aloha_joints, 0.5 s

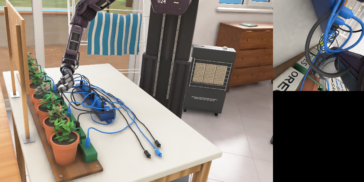R joints -5 57 -49 65 -138 -47 113, 381 -389 62, 91 -29 -29, 29 96 -2, 9, tips 13 29 105, 20 50 106, 5 50 105, -8 33 56, -18 32 50. Torso joints 817. Base. Camera 1297 171 536, -89 -21 -40, -27 96 9
[-0.095, 0.989, -0.856, 1.127, -2.415, -0.824, 1.967, 0.11, 0.013, 0.029, 0.105, 0.020, 0.050, 0.106, 0.005, 0.050, 0.105, -0.008, 0.033, 0.056, -0.018, 0.032, 0.050, 0.817, 0.000, 0.000, 0.000]

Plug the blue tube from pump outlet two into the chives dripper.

[-0.093, 0.989, -0.859, 1.116, -2.418, -0.833, 1.973, 0.11, 0.013, 0.029, 0.104, 0.020, 0.050, 0.106, 0.005, 0.050, 0.105, -0.008, 0.034, 0.056, -0.018, 0.032, 0.050, 0.817, 0.000, 0.000, 0.000]
